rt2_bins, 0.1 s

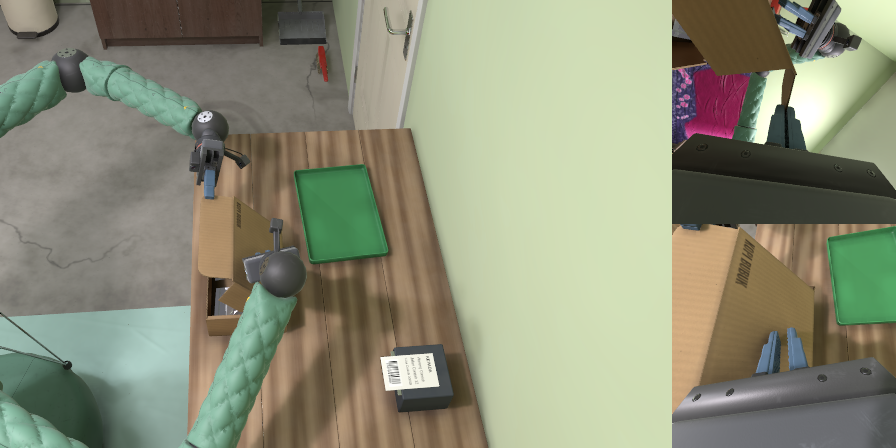R 766 -275 168, 9 70 -71, 99 -13 0, 12. L 707 -111 225, -36 -93 0, 22 -8 97, 2. Base. Camera 469 -1050 1382, 32 52 -80, 89 -45 6

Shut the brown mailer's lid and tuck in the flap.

0 127 128 128 128 128 127 226 127 129 122 120 105 129 248 128 128 128
